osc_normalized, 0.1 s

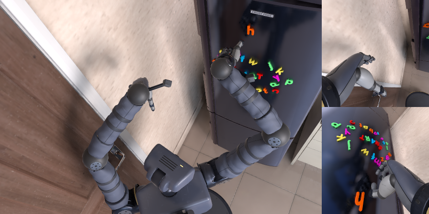R 417 -455 1488, 69 -72 0, 18 17 -97, 16, tips 17 25 106, 17 69 108, 6 43 74, -10 40 66, -21 39 59. L 370 -50 1439, 0 0 -100, -100 0 0, 96, tips 15 12 123, 21 -106 124, 4 -106 125, -13 -107 122, -28 -104 102. Camera -251 -124 2397, 50 4 -87, -28 -94 -20

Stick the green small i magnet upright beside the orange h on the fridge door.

[0.024, 0.037, -0.081, 0.076, -0.081, 0.000, 0.72, 0.000, 0.000, 0.000, 0.000, 0.000, 0.000, 0.000, 0.000, 0.000, 0.000, 0.000, 0.000, 0.000, 0.000, 0.000, 0.000, 0.000, 0.000, 0.000, 0.000, 0.000, -1.00, 0.000, 0.000, 0.000, 0.000, 0.000, 0.000, 0.000, 0.000, 0.000, 0.000, 0.000, 0.000, 0.000, 0.000, 0.000]
